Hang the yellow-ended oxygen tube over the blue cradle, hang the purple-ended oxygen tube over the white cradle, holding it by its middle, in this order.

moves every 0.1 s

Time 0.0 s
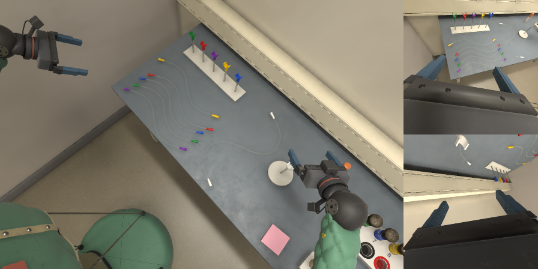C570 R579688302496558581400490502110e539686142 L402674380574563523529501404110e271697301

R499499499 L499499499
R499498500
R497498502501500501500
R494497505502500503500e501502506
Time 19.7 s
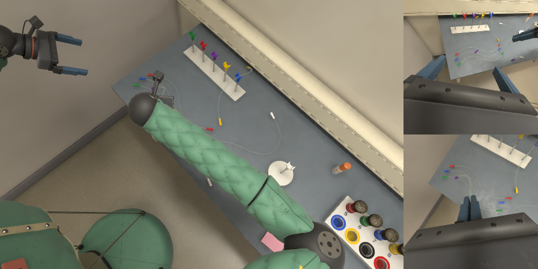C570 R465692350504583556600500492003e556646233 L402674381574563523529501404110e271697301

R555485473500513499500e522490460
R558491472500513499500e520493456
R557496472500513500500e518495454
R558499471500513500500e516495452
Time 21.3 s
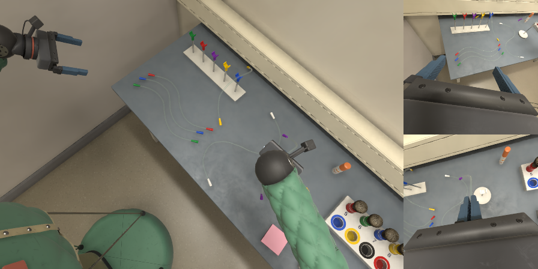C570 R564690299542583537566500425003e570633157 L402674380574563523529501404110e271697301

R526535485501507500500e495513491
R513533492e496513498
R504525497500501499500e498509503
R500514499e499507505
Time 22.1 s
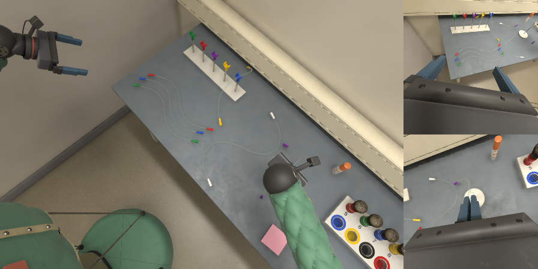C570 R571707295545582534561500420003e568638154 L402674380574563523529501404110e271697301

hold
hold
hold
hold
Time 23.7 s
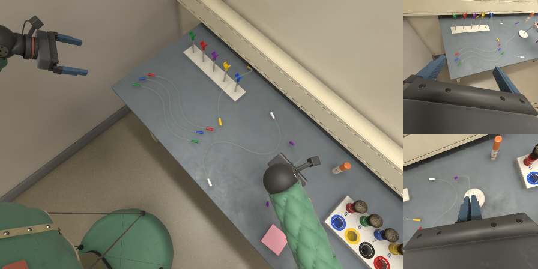C570 R571707295545582534561500421003e568638154 L402674380574563523529501404110e271697301

hold
hold
hold
hold
hold
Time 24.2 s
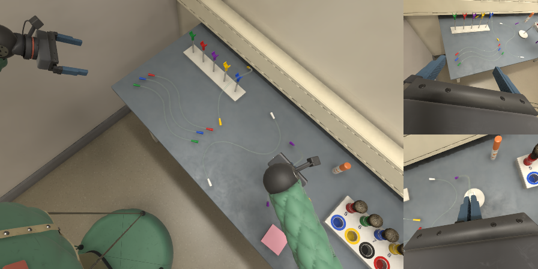C570 R571707295545582534561500421003e568638154 L402674380574563523529501404110e271697301

R499505499
R499512499
R499516499
R499517500
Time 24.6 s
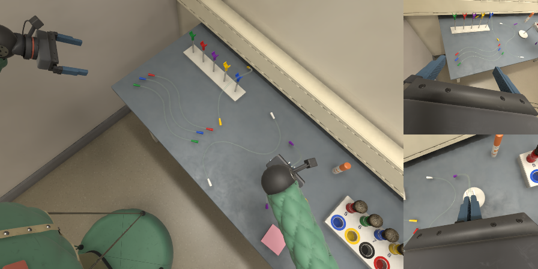C570 R571712295545582534561500420003e568640155 L402674380574563523529501404110e271697301

R498515500
R498512499
R499510499
R500509499
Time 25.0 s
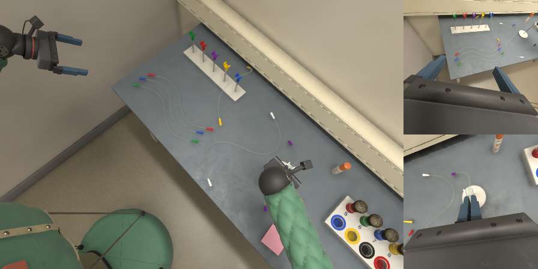C570 R571718296545582534561500421003e567644156 L402674380574563523529501404110e271697301

R500505499
R500501499500500500526
hold
hold
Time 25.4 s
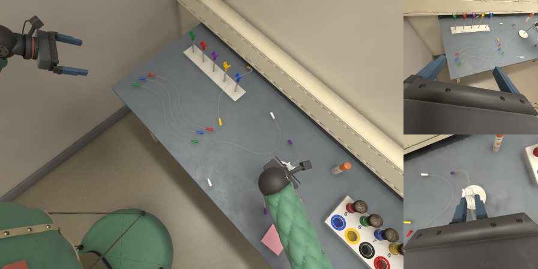C570 R571719296545582534561500421028e567645156 L402674380574563523529501404110e271697301

hold
hold
hold
R498491498500500500503e502494502
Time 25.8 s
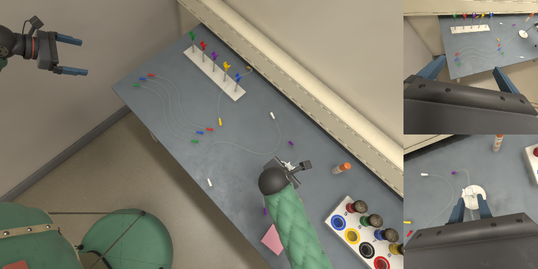C570 R571719295545583534561500421032e567645156 L402674380574563523529501404110e271697301

R497482496500500500510
R493471493
R488464490500500500524
R482459485e503484490
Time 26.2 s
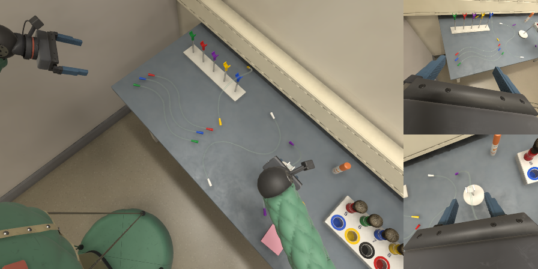C570 R567706292545582534561500421063e568640153 L402674380574563523529501404110e271697301

R477459481500500500522e503483487
R476464481e502486488
R478471482500500500507e500491490
R484478487e500493494
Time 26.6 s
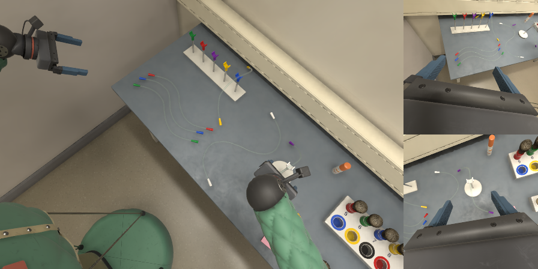C570 R557692285545582535561500421090e568633146 L402674380574563523529501404110e271697301

R490486491e501494496
R494493495
hold
hold
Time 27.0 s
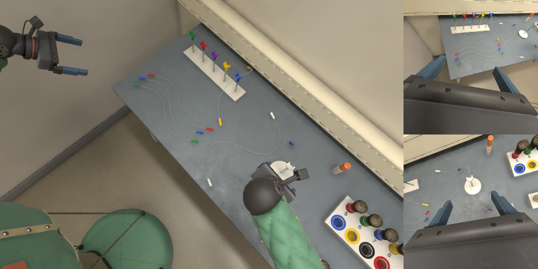C570 R555689283545582534561500421090e568631145 L402674380574563523529501404110e271697301

hold
hold
hold
R499499499
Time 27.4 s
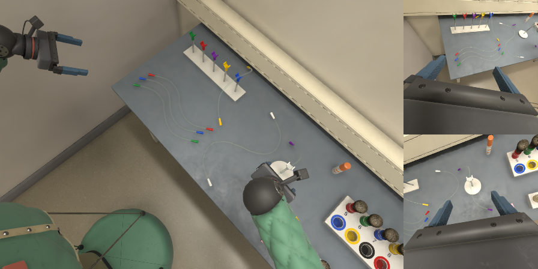C570 R555689283545582534561500421090e568631145 L402674380574563523529501404110e271697301

hold
hold
hold
hold
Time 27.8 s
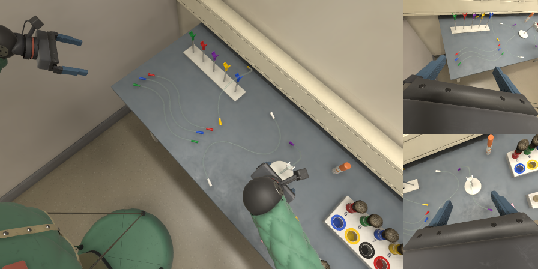C570 R555689283545582534561500421090e568631145 L402674380574563523529501404110e271697301

hold
hold
hold
hold
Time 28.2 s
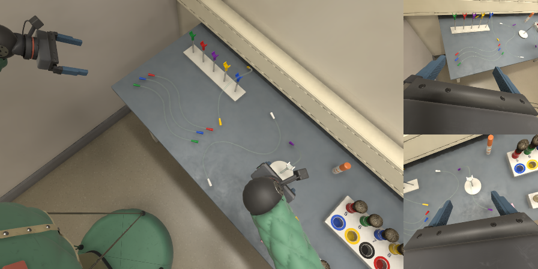C570 R555689283545582534561500421090e568631145 L402674380574563523529501404110e271697301

done
